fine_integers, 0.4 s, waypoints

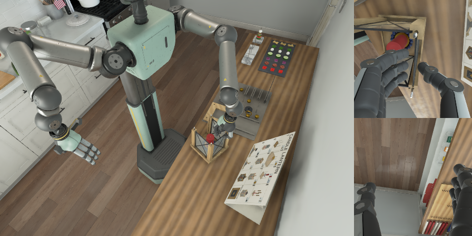R 202 -593 423, 1 0 -100, 91 41 1, 126, tips 0 -75 145, 23 74 147, 0 74 147, -23 74 147. L 569 -37 214, -13 -2 -99, 96 -23 -12, 15, tips 0 17 145, 23 -16 146, 0 -15 147, -23 -16 147. Base. Camera 810 -639 1188, -41 44 -80, 78 62 -6
20163,-59344,42321,17058,26321,50,12610,0,-7533,14508,2303,7365,14673,0,7365,14673,-2303,7366,14673,56884,-3669,21424,-24110,-19017,1736,1500,0,1725,14519,2303,-1574,14641,0,-1545,14660,-2303,-1563,14679,0,0,0

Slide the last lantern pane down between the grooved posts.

20122,-59337,42332,17058,26322,37,12610,0,-7528,14510,2303,7360,14675,0,7360,14675,-2303,7360,14675,57187,1869,26124,-23712,-19530,1594,1802,0,1873,14514,2303,-1702,14641,0,-1663,14660,-2303,-1701,14677,16,11,2
